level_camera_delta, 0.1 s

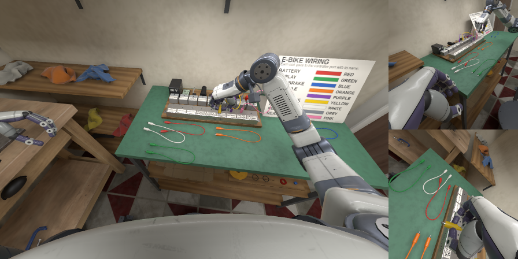R 107 384 402, 3 99 10, -97 1 25, 1, tips 17 35 106, 19 56 107, 6 45 63, -10 43 56, -22 42 51. L -495 355 241, 50 84 -23, -61 15 -78, 24, tips 15 -28 124, 21 -66 125, 4 -66 125, -12 -67 122, -27 -69 109. Base. Camera 538, 0 79 61, 100 0 0

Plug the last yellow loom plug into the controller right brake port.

R471484540529500493499t502515492i503486492m500500500r500499500l500500500 L500500500500500500499t500500500i500500499m500501500r500500500l500500500 B500500500
